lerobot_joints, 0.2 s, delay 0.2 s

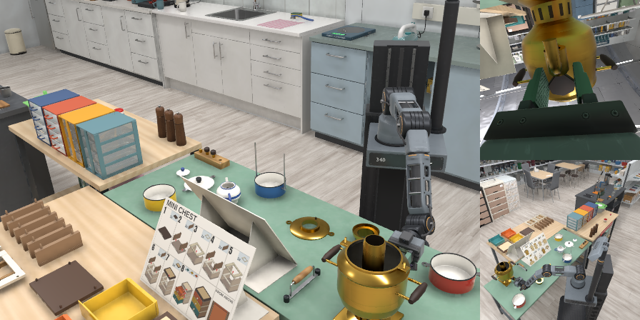R joints -9 78 65 -137 51 -25, 765 11 851, 90 -39 -17, 40 92 -1, 38. Torso joints 539. Base. Camera 2007 -72 1816, -85 -26 -45, -27 96 -6
{"j1.pos": -9.0, "j2.pos": 78.2, "j3.pos": 65.4, "j4.pos": -136.7, "j5.pos": 50.8, "j6.pos": -24.8, "grip.pos": 40, "t1.pos": 539.4, "forward.pos": 0.0, "left.pos": 0.0, "turn_left.pos": 0.0}

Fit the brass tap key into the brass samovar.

{"j1.pos": -9.0, "j2.pos": 78.1, "j3.pos": 65.5, "j4.pos": -136.6, "j5.pos": 50.4, "j6.pos": -24.8, "grip.pos": 56, "t1.pos": 539.3, "forward.pos": 0.1, "left.pos": 0.0, "turn_left.pos": 0.0}
